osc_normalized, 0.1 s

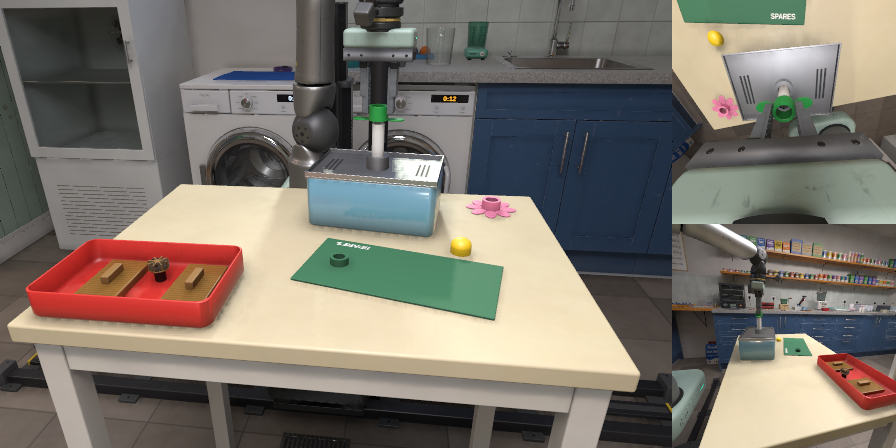R 400 176 201, 0 0 -100, -13 -99 0, 31. Camera 1230 224 360, -90 -13 -41, -14 99 -1

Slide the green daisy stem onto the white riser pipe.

[0.000, 0.003, -0.007, 0.000, 0.000, 0.000, 1.00]
